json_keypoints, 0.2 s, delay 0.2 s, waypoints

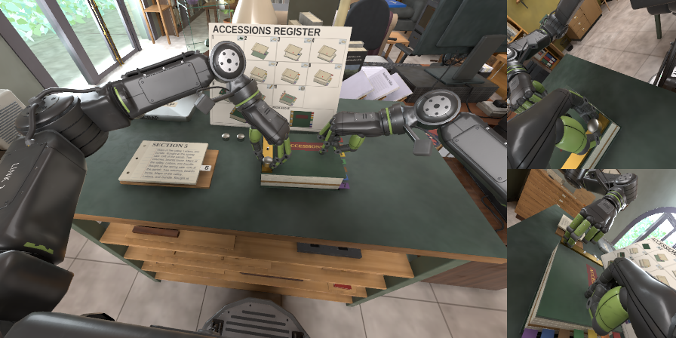R 497 -130 68, 7 35 -93, 19 92 36, 0, tips 21 44 80, 17 51 125, 6 44 75, -10 40 66, -20 34 61. L 439 18 80, 0 1 -100, 36 93 1, 19, tips 14 -33 124, 24 -66 125, 6 -68 125, -10 -40 65, -21 -39 59. Base. Head 7 49. Camera 98 9 431, 65 8 -75, 12 -99 0
{"right": {"points": [488.6, -171.5, 180.4, 495.3, -138.7, 64.7, 499.1, -120.4, 71.9], "thumb": [21.1, 44.1, 80.2], "index": [16.6, 51.1, 125.5], "middle": [5.9, 43.6, 74.6], "ring": [-10.3, 39.9, 65.9], "little": [-20.5, 34.3, 60.8]}, "left": {"points": [439.2, 17.0, 199.5, 446.5, 36.4, 79.7, 432.4, 0.0, 79.3], "thumb": [14.1, -32.7, 124.4], "index": [23.7, -65.8, 125.2], "middle": [6.4, -67.7, 124.9], "ring": [-10.0, -39.8, 65.5], "little": [-21.2, -38.8, 59.1]}, "base": [0.0, 0.0, 0.000], "head": [0.120, 0.852]}

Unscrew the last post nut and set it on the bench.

{"right": {"points": [488.6, -169.8, 169.8, 494.3, -139.1, 53.5, 498.0, -120.7, 60.3], "thumb": [21.0, 43.9, 79.9], "index": [17.3, 48.7, 124.6], "middle": [5.8, 43.1, 74.0], "ring": [-10.1, 40.1, 66.3], "little": [-20.2, 34.2, 60.8]}, "left": {"points": [438.3, 17.6, 199.6, 437.6, 29.3, 79.6, 438.9, 6.4, 79.6], "thumb": [16.3, -41.9, 120.9], "index": [23.0, -60.4, 123.7], "middle": [6.4, -64.1, 123.0], "ring": [-10.0, -39.9, 62.5], "little": [-20.1, -38.8, 56.7]}, "base": [-0.1, 0.2, 0.000]}
